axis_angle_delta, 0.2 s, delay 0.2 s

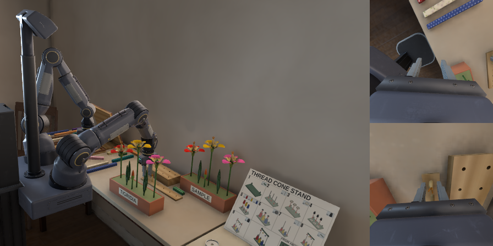R 573 -59 39, 0 0 -100, 100 0 0, 28. L 302 119 182, -1 0 -100, 86 -50 -1, 50. Base. Camera -552 -1445 925, 68 67 -30, 72 -69 8

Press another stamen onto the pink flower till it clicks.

right position: -0.1 0.0 -0.7; rotation: 0.43 -0.86 -0.28 0.1; gripper: 0.0
left position: 0.0 0.0 0.0
base: 0.0 0.0 0.0
